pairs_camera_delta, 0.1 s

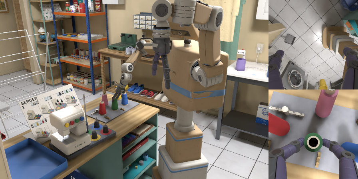R -156 81 1985, -42 74 53, 45 -34 83, 33, tips 0 -25 146, 0 24 146. L 94 -41 890, 2 93 37, -23 -36 91, 126, tips 0 75 146, 0 -74 147. Base. Camera 906, -2 -93 -37

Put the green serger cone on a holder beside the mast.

R: position x=+0 y=+0 z=+0 grip=-16 thumb thumb_x=+0 thumb_y=+30 thumb_z=-15 index index_x=+0 index_y=-45 index_z=-25 | L: position x=+0 y=+0 z=+0 rotation rx=+0.0 ry=+0.0 rz=+0.1 | base forward=+0 left=+0 turn_left=+0.0
